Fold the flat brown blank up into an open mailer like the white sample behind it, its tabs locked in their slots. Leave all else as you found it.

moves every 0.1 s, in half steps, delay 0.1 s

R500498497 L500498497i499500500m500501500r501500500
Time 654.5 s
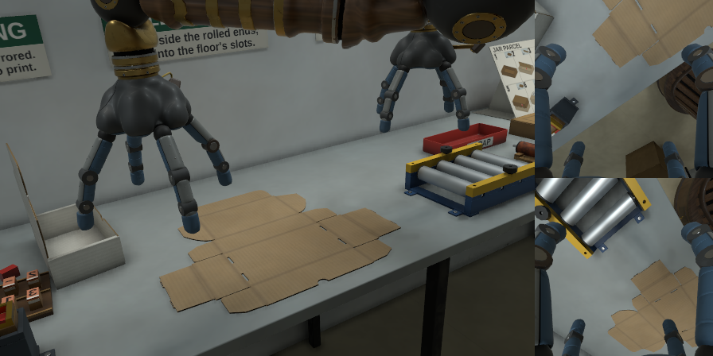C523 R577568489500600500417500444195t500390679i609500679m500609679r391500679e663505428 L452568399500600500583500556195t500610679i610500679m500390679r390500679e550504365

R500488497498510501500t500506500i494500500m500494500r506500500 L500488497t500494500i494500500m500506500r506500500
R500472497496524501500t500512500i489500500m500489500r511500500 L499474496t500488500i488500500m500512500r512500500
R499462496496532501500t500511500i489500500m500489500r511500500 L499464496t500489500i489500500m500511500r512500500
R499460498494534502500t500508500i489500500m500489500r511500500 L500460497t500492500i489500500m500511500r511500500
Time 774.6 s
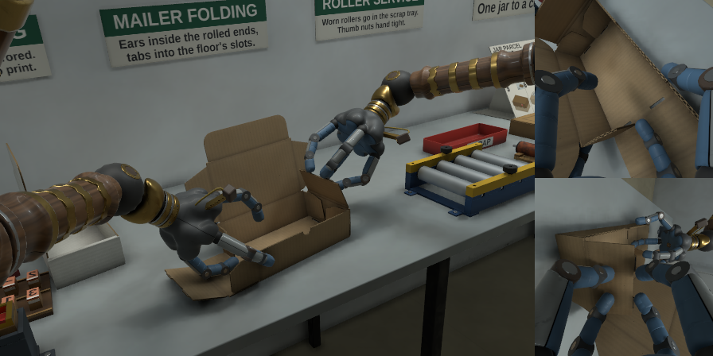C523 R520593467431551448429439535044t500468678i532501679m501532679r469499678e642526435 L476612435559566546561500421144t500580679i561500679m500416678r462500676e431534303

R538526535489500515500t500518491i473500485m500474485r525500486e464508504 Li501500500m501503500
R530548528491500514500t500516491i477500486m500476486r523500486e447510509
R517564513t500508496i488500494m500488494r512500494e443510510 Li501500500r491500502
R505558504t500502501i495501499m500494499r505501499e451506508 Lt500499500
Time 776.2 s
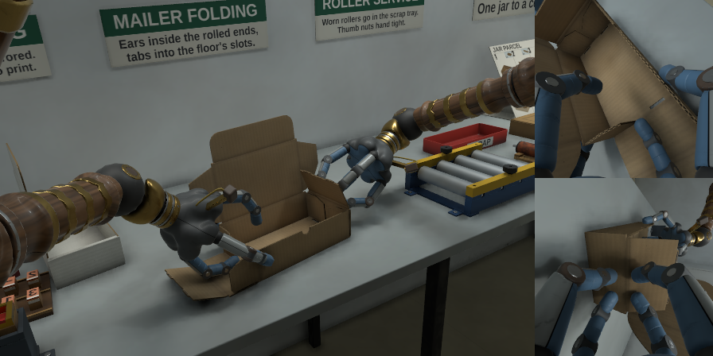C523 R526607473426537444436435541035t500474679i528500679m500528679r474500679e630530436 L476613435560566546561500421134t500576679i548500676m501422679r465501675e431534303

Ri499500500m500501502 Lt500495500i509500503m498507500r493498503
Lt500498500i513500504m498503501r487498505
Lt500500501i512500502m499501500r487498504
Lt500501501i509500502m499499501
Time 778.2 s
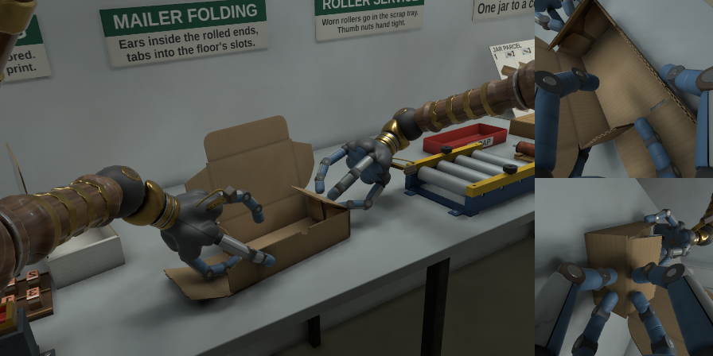C523 R525607472425540447436435541035t500474679i528501679m501528680r474500679e632531434 L477613435560565546561500421141t500577679i558500678m500416679r466502675e432535303

Ri497497499 Lm501505500
Rm497496498 L506502495r492498503
R496506495 L507504492m501506501
L510504490r491499503
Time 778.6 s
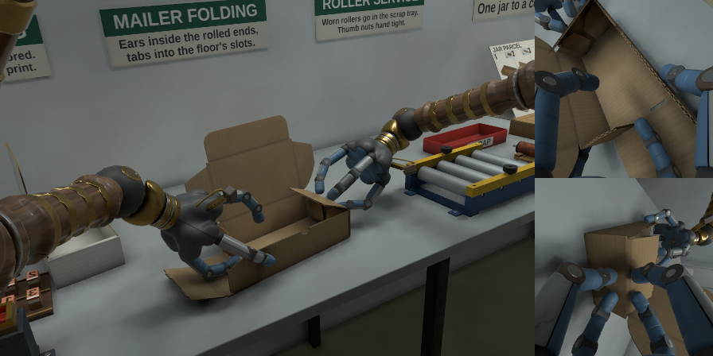C523 R525607471425539446436435541034t500474679i527501679m501527680r474500679e632531434 L477613435560565547562500421141t500577679i558500678m500416679r465501675e432535303

R496504495m497496498 L510506490t500498500
L509506491t500497500m502508500r490501502
R498504497 Lt500496500m502509500
Ri497497498 Lt500496500m502510500r489502503
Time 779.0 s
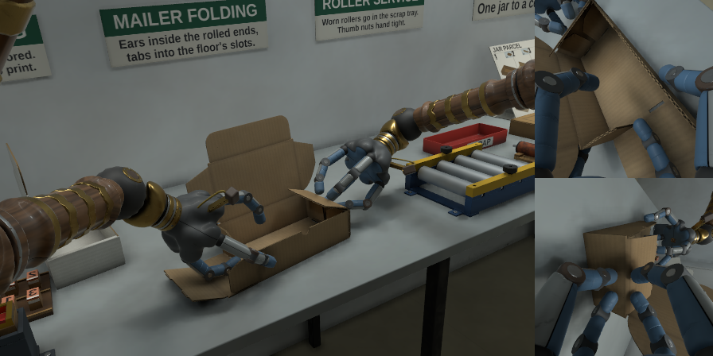C523 R525607471426539446436435541033t500474679i527500679m501527679r474500679e631531434 L477613434559565547562501421140t500575679i558500678m499415679r465499675e432535302

Lt500496500m502510500r489503503
Lr488503504
Ri496497499m496497499 Lt500496500m502510501
Lr487504504
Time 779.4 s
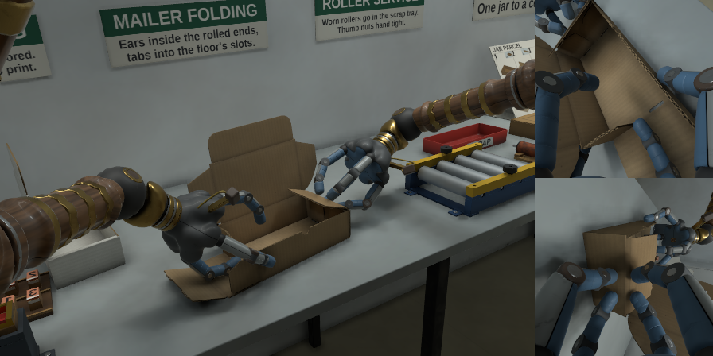C523 R525607471426540446436435541033t500474679i528500679m501526679r474500679e631531434 L477613434559565547562501421136t500573679i558500678m500417678r465499675e432535302

R499506496 L508506494t500495500
R499506491 L510508490m502510500r487505503
R499506488i495498499 L512508489
R497508490 Lt500495499r486506503
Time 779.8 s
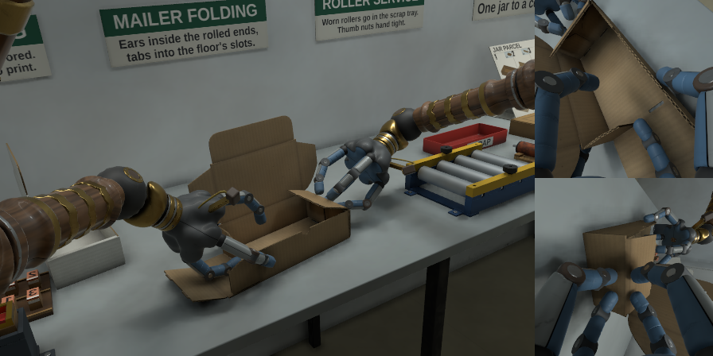C523 R525607471426539446436435541033t500474679i527500679m500526679r474500679e631531434 L478613434559565547562501421135t500572680i558500678m499417679r465499676e432535301

R497512492502498496500i496497499r499500499 L508508494
R497516492505498494500 Lm503510501r486507503
R497520492506500491500 Lr485507504
R498520494504500492500i496495498m496495497r498500501 Lt500495500
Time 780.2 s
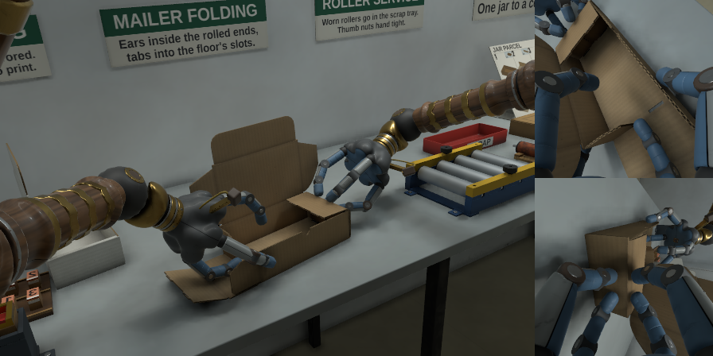C523 R524609470427542447435436539035t500474678i527502679m501528680r474500678e632531433 L478613433559566547562501421134t500572679i558500678m499418679r465499675e432535301

R498520494504500492500t500499501r499500501 Lr485508504
R495522494506500491500i494492498m494493497r500500501 Lt500494500m503509500r485508503
R495524494506498491500i493491497m492491497 Lr484509503
R497522492i491490497m491490497
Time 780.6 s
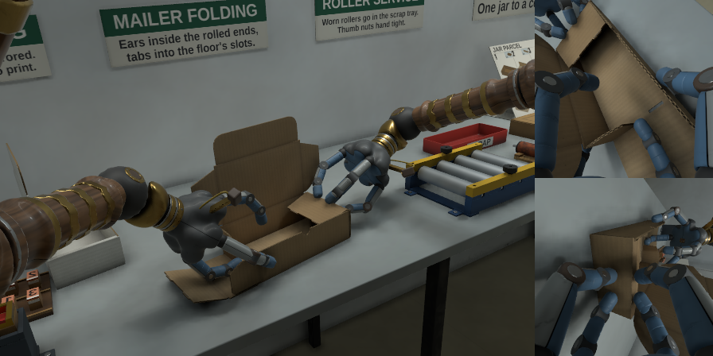C523 R524610470428545448433437538038t500473679i530505680m504531679r473500679e632531434 L478613433559566547561501421132t500571679i558500678m499419679r464500676e432535301

Lm504507501
Ri489489496m489488496
Ri488488496m488487496 Lr484509503
Ri488487496
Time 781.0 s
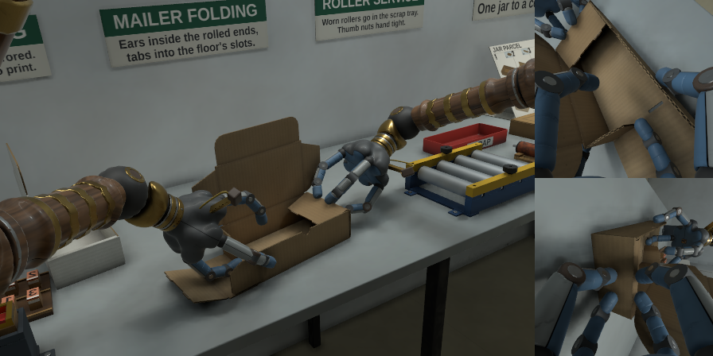C523 R524610471428546448432437538039t500473679i531505680m504531680r473500679e632531434 L478613433559566547561501421131t500571679i558500678m501420679r464500676e432535301

Ri487486495m487486495 Lm503506500r483509503
Ri486486495m486485495 Lm502506500
R497520492i486485494m485485494
R499516491502498496500i485484494m485484494 Lt500494500
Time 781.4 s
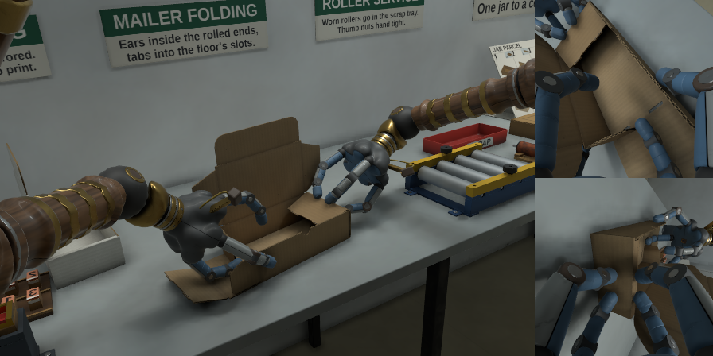C523 R524610471428545448433437538037t500473679i530504680m504530680r473499679e632531434 L478613433559566547561501421131t500571679i558500678m501420679r464501676e432535301

R499510491499498498500i485484493m484484493 Lm502505500
R500504493497498502500i485483493r502502499
R500500493497498502500t500501499i485484493m485484492 Lt500493499
Rt500502499m486485492e496496505 Lt500496500i502500500m501503500r480507504
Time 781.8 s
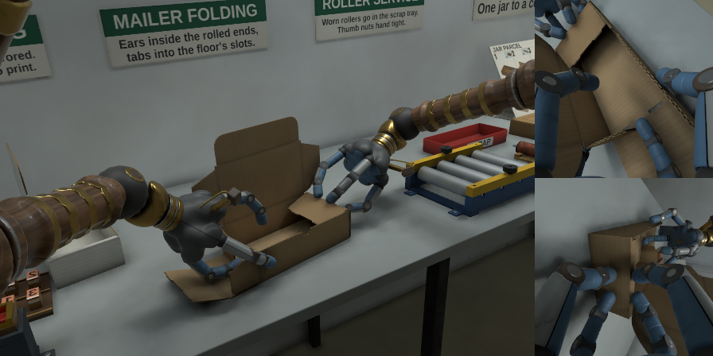C523 R524609471427542446434436538036t500471680i527500680m500527680r470497680e631531434 L478613433559566546561501421132t500571679i558500678m501419679r464502676e432535301

R500504493t500503499i486486493m487485492r505505498 Lt500496500m501502500r479507504
R500506493500500500500i487487493 Lt500496500i502500500
Rt500504499r506506498 Lt500496499m501502500r479507503
Ri488488493r506506498 Lt500497499r479507503
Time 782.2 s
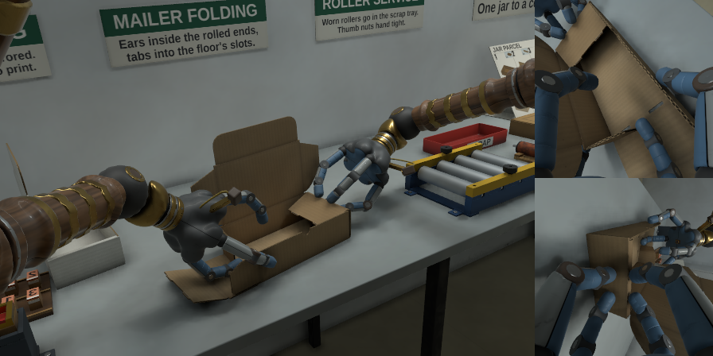C523 R525608470427542446434435538035t500471679i526498679m498526679r471498679e632531434 L478613433559566546561501421133t500571679i560500678m500418679r463502676e432535301

Rm490487493r507506498 Lm501502500r478506503
Rt500505498i489489493m491487492r507506498 Lr478506504
Rr507507498 Lm502502500
Rm492487492r508507497 Lt500498500r477506504
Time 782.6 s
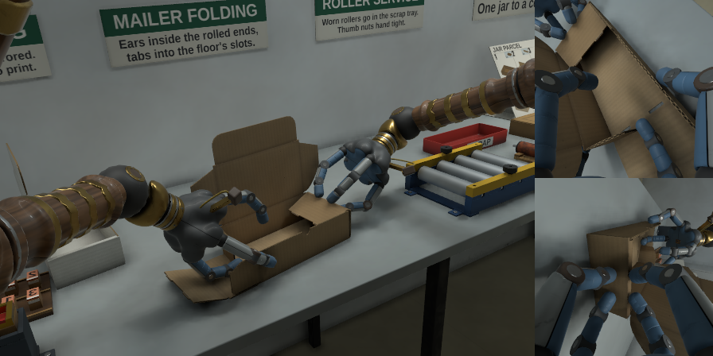C523 R525608470427542446434435539035t500472679i526499679m498526679r471498679e632531434 L478613433559566546561501421134t500571679i560500678m500417679r463502675e432535301

Rt500505498i489489493r508507497
Rt500505498i489490493m492487492 Lm501502500
Rm493487492r509508497 Lr477506505
Rt500505498 Lt500498500r476506505
Rr509508497 Lm501502500
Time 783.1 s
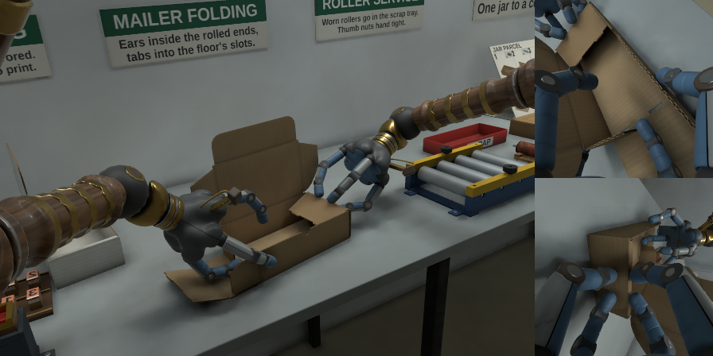C523 R525609470427543446434436539034t500473679i526499678m498527679r471499679e632531434 L478613433559566546561501421135t500572679i560500678m500417679r462502675e432535301

Ri489491494m494486493r510508497 Lt500499500
Lr476505504
Rm494486493r510509496
Rm494486493
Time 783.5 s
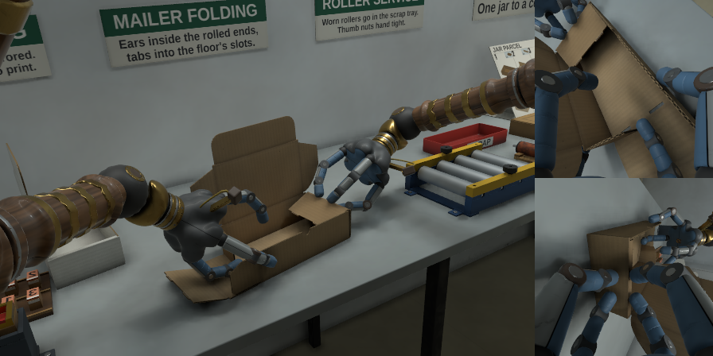C523 R525609471427543447434436539031t500476678i527498679m499527679r472499679e632531434 L478613433559566546561501421135t500572679i560500678m500417679r462502676e432535301

Rt500500501i489492494 Lm502502501
Rt500499501m495486493r510509496
Rt500498501r510509496
Rt500497501i489493494 Lt500499500
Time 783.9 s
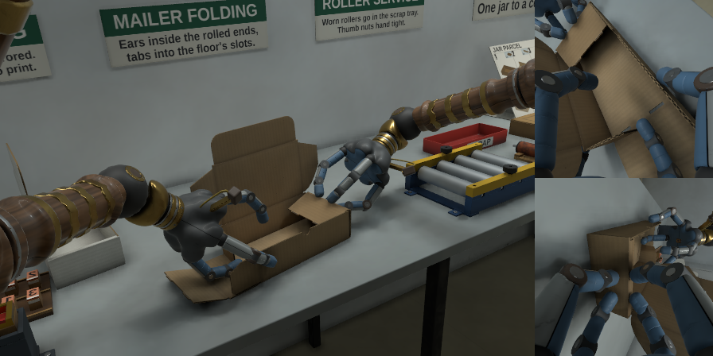C523 R525609471427542447434436539030t500477678i527499679m499527679r473500679e632531434 L478613433559566546561501421136t500572679i560500678m500416679r462502676e432535301

hold
Rt500497501 Lr476504504
R499506491500498500500t500497501i488493495m496486494 Lm501502500
Ri488494495 Lt500500501
Rt500499500
Rt500501500
Rr508507497 Lt500499500
Ri488495495
Rm497486493r507507497
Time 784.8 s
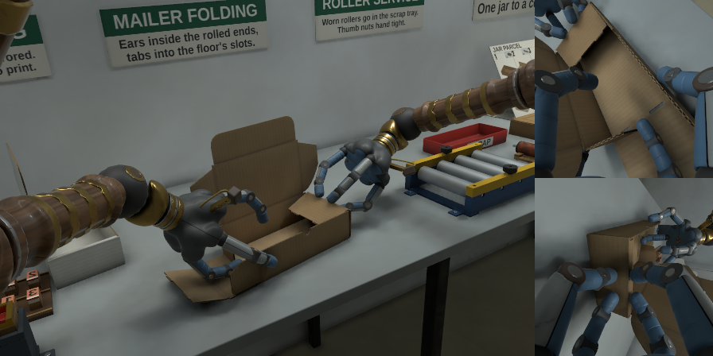C523 R525609471427542447434436540034t500473679i527499679m499527679r474501679e632531434 L478612433559566546561501421137t500573680i560500678m500416679r462502676e432535301

Lt500499499
R497504492i489495494 Lr476503505
Ri489496494r506505498 Lm501502499
Rm497487493
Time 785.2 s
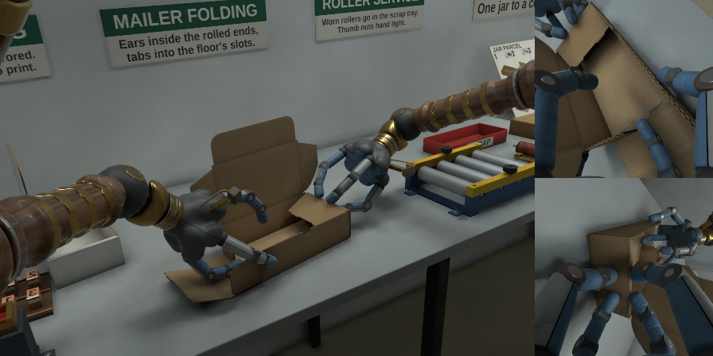C523 R525609470427542447434436540033t500473679i526499679m500526679r475502678e632531434 L478612433559566546561501421136t500573679i560500678m500416679r461502677e432535301

Ri489496494r505505498 Lr476503504
hold
Rr505504498
Ri490497494m496489495 Lm501503501
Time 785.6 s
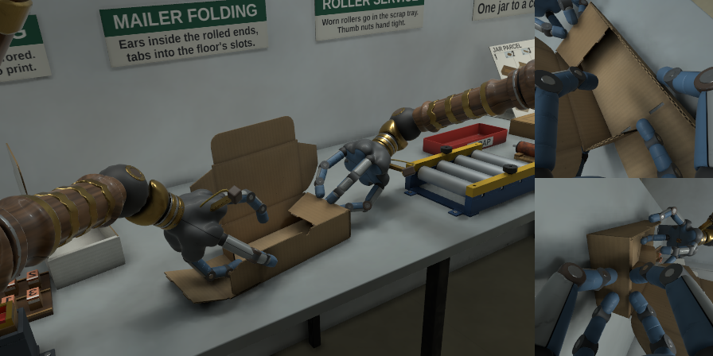C523 R525609470427542447434436540031t500473679i526499679m500525678r475502678e632531434 L478612433559566546561500421137t500572679i560500678m500416678r461501677e432535301

Rm496490495r504504499 Lr477503503
hold
Rm497491496r504503499
Rm497492496
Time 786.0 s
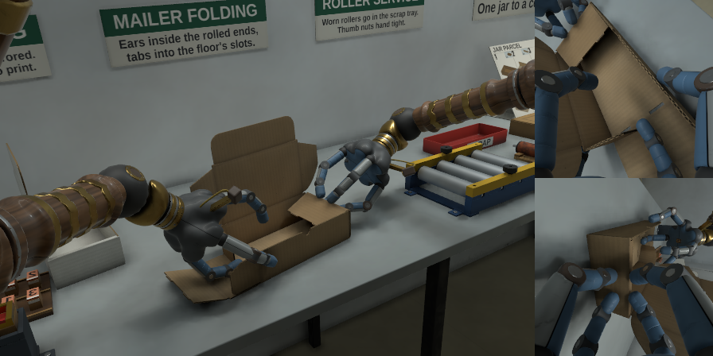C523 R525609470427542447434436539031t500473679i525500678m500524678r475502678e632531434 L478612433559566546561500421137t500572679i560500678m500416679r461501676e432535301

Ri492497496r503502499
Rm497493497
Ri493497497
Rm497494497
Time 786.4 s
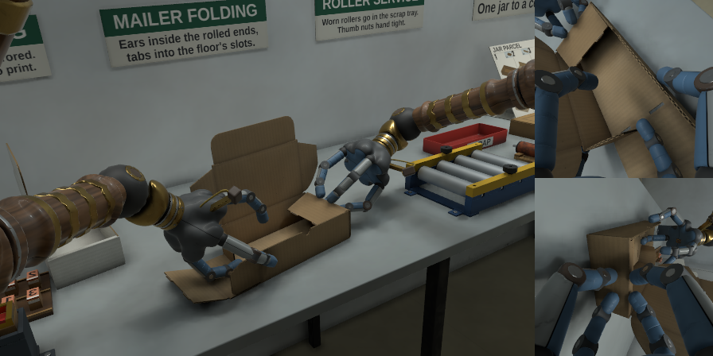C523 R525609470427542446434436539031t500473679i525500677m500524678r474502678e632531434 L478612433559566546561500421137t500572679i560500678m500416679r461501676e432535301

Rm497495497r503501499
Ri494497498
Rm498496498r502501500 Lm500503501
Rr502500500
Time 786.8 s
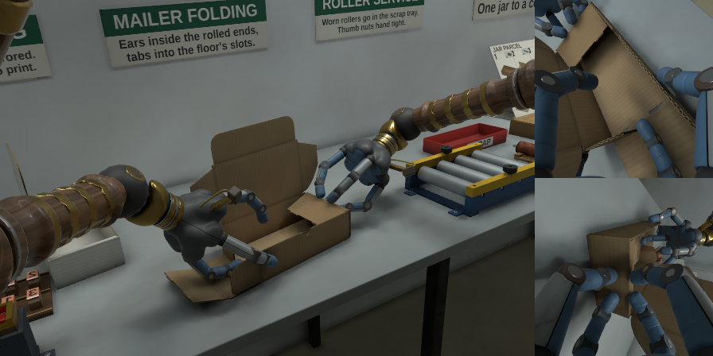C523 R525609470427542446434436539031t500473679i525500678m499524678r474502678e632531434 L478612433559566546561500421137t500572679i560500678m500416679r461501676e432535301

Ri495497498m498496498
Rm498497499
Ri496496499r501499500 Lt500500501
Rm498498499 Lr477503504
Rr501498499 Lm501504500
Rt500498499i499496499m498501499r499498499 Lt500499500
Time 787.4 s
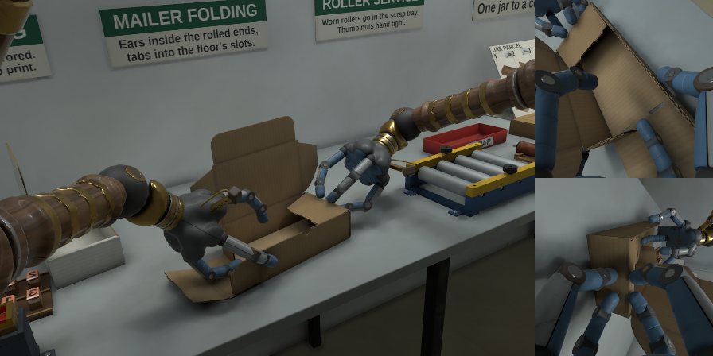C523 R525609470427542446434436539031t500473679i524500678m499524678r474501679e632531434 L478612433559566546561500421137t500573680i560500678m500416679r461501676e432535301

R496502495500498500500t500497500i501496500m499502500r497498500
R496498495498498501500i502496500m499503500
R496494495t500496500i507496501m500507501r493500501 Lt500499499m501503500
R495494494i508496501m500509502r493501501 Lr477502504
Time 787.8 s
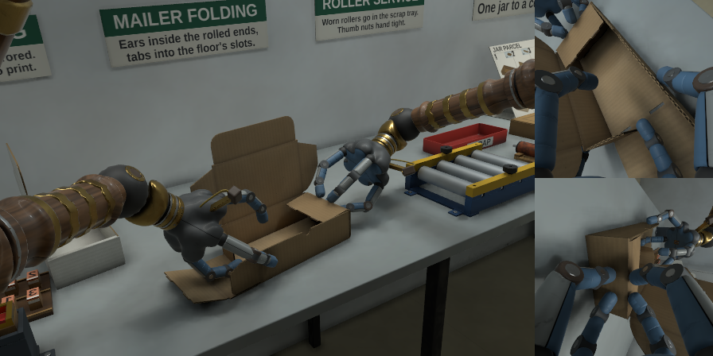C523 R525608470427541445434436539034t500471679i525499677m498525676r472499678e631531435 L478612433559566546561500421136t500573680i560500678m500417679r461502676e432535301

R496494495502500499500i507498501m501510503
R496498495i503502501m502511504r496501501
R498508497i501503501m502503501r497502501
R498518497500500503500i500503500m501499500
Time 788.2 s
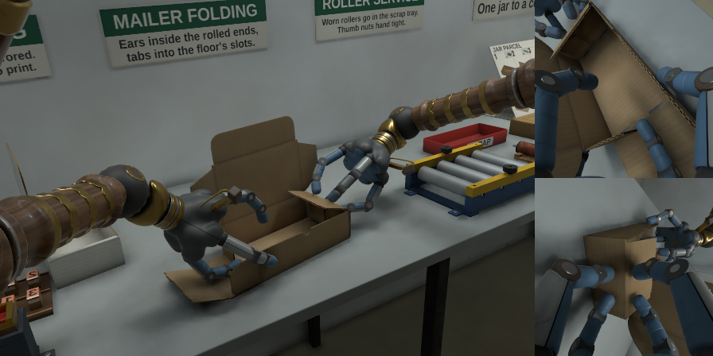C523 R524608470427542445434436539047t500468679i533498679m499534679r468499678e632531434 L478612433559566546561500421136t500573679i560500678m500416679r461501676e432535301

R496522495i499502500
R496522495m500498500
R496522495i496500499
R496524495i495498498m497496499
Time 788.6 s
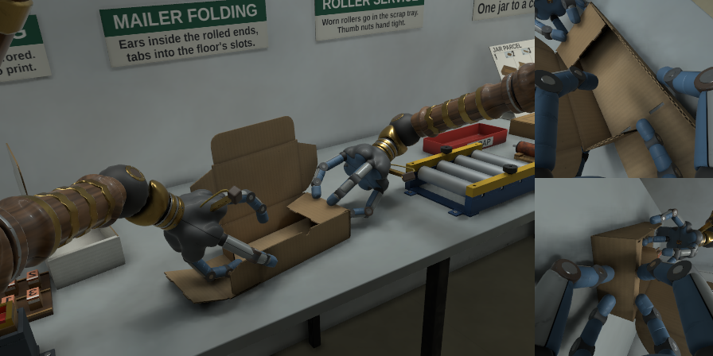C523 R524611470427540445435435539048t500468679i537503680m503536680r468501678e629532434 L478612433559566546561500421136t500572679i560500678m500416679r461501676e432535301

Ri493496498m495494499 Lm501504500r478502504
Ri491495497m494492498r498500502
Ri489494497m493491498
Ri488493496m492490497
Ri487492496m492489497r498500501
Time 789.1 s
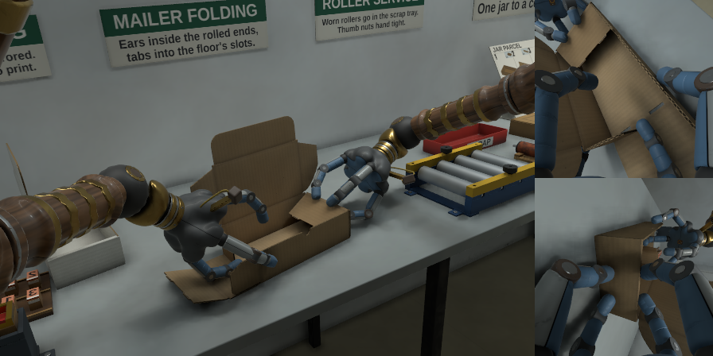C523 R524612470426539445436434540050t500468679i538505680m505537680r467500679e627532434 L478612433559566546561500421136t500572679i560500678m500416679r461501676e432535301

Ri486492495m491488496
Ri484491495m490487496 Lt500500501
Ri483490495m489487496r499500501
R495498494506498488500i483490494m489486495e519490506
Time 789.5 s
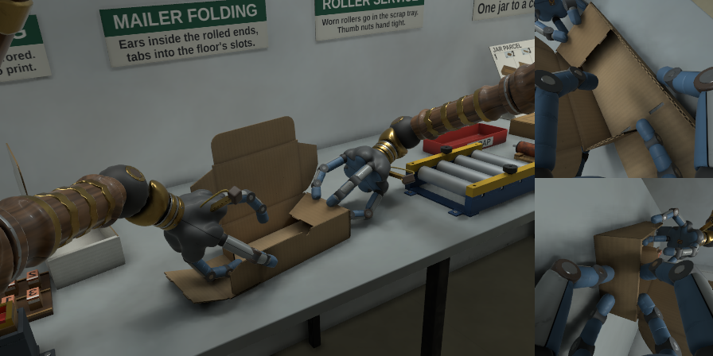C523 R524612470426539445436434540049t500468679i538504680m505536680r467500679e627532434 L478612433559566546561500421136t500573680i560500678m500416679r461501676e432535301

R494474492512498479500i482490494m488486495e552480507
R494466492517500475500i483491493m489487495e557472510
R493474490518500474500r504504499 Lt500499499m500503500
R493482490518500474500i492497496m496495497r505505499
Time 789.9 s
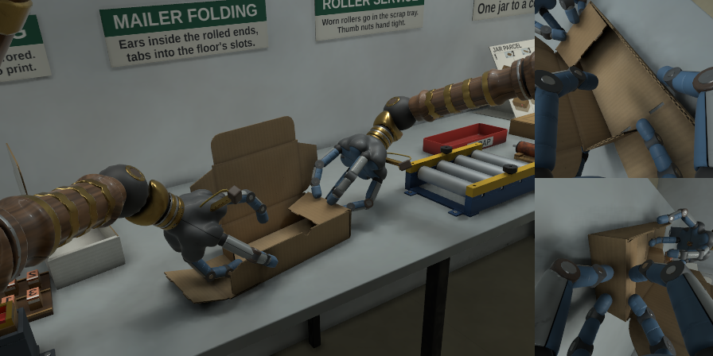C523 R524608470433555450427441533040t500466679i525495677m494526677r464497681e636528435 L478612433559566546561500421137t500573680i560500678m500417679r461501676e432535301

R492488493518500474500t500502500i496498498m497498498r505505498
R492492493520500476500i499499500m497500500r506504498
R492498493521500477500i501499501m502502501r506504498
R494502495521500477500i503500501m503503502e500460534
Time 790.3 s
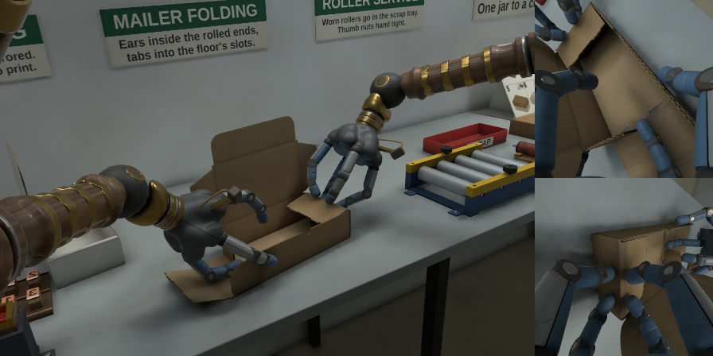C523 R522606468445574460416452525037t500468679i523494675m492525676r467501680e642521440 L478612433559566546561500421137t500573679i560500678m500416679r461501676e432534301

R492504493522502476500i505501502m505505502r504501498
R491506491522502476500i506502502m506506502
R494506492522502479500i506502502r501500499 Lt500498500
R494508492520500480500i505502502m503503501r500499500
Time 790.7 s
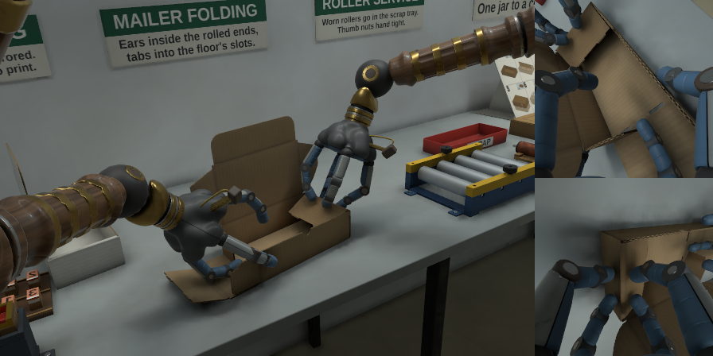C523 R522607468460589477409464519043t500468679i529498677m499531678r470502678e642511449 L478612433559566546561500421137t500573679i560500678m500416679r461501676e432534301

R495512494516500481500i504502502
R498514497513500483500i503501502e469482522
R496516495512500486500r499500500e470486520
R496514495512500486500r498500501
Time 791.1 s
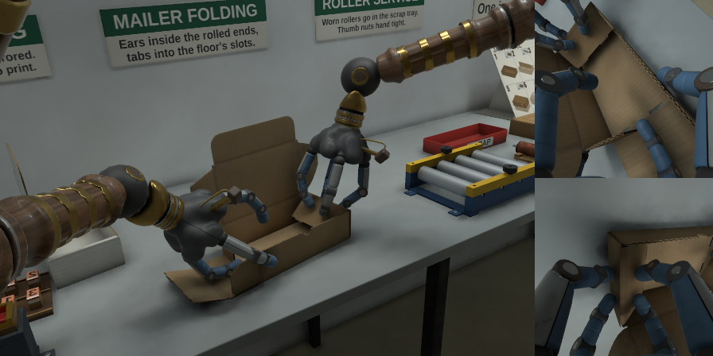C523 R521610467471595486405473516044t500468679i533501679m500532679r470501678e637507453 L478612433559566546561500421137t500573679i560500678m500416679r461501676e432535301

R498514497512502486500i500498500r498499501
R498516497512502486500
R498518497512500486500i499497499
R498522497511500485500i498497499
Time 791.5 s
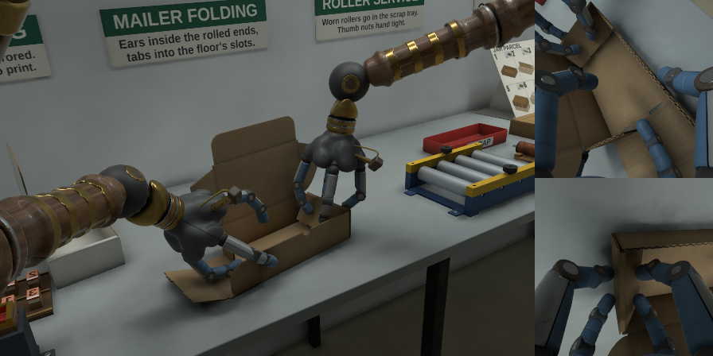C523 R521614467481598496403482514044t500468679i534501680m500532679r468500679e629506456 L478612433559566546561500421136t500573679i560500678m500416679r461501676e432535301

R499528498511500485500
R499526498511500487500t500505500i499499500m500499500r505500500 Lr478503503
R503512498508500494500m499500500
R507502500505500496500t500510500i499500500r510500500 Lm500503501
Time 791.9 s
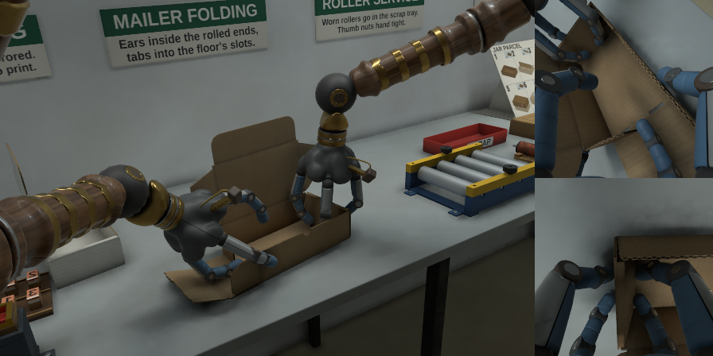C523 R520619467490599503401490513041t500471679i533500679m500532679r470500679e623507456 L478613433559566546561500421136t500573679i560500678m500417679r462501676e432535301

R507498502t500501499i498499499m499498499r503500499
Rt500507495i486498494m499486494r511500494
Rt500514491i473497487m499473487r520501487 Lr478503504
Rt500519489i467498482m499467482r527501483
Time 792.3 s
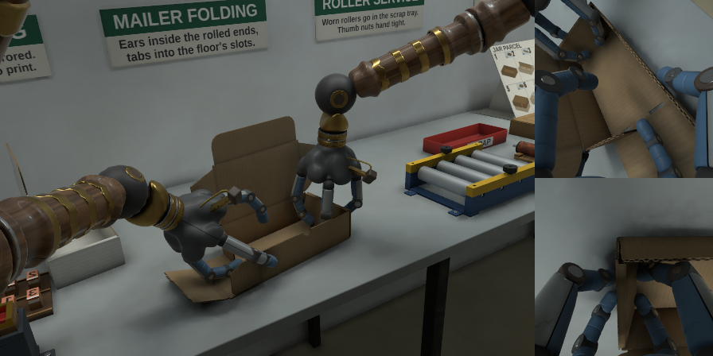C523 R521619467491599504401490513036t500476677i532502679m502532679r477499677e623506456 L478612433559566546561500421136t500573679i560500678m500417679r462501676e432535301

R504500502m497471484r524502485
R502508499t500512493i483497490m495485492r516503490e496500501 Lm501503500
R499514496t500505497i497496499m495497499r509503495e492504499 Lr477502505
R499510496i499496500m495499500r508503495e493504498
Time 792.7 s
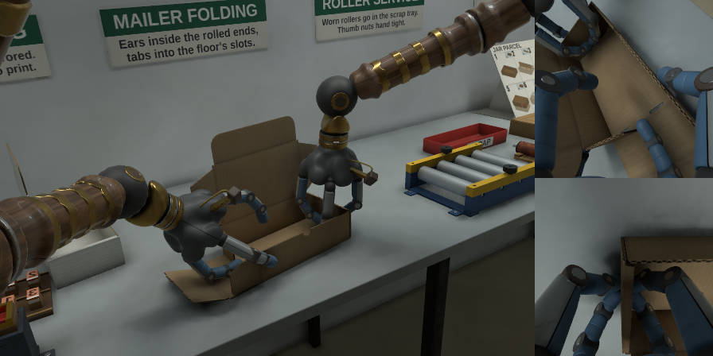C523 R522620468491599504401490513011t500484673i516502671m503515671r486497672e623506456 L478612433559566546561500421136t500573679i560500678m500417679r462501676e432535301

Rt500507496i495496498m495495498r510503494
Rt500509495i492495496m494492496r513503492
Rt500509494i491495495m494490495r514502491
hold
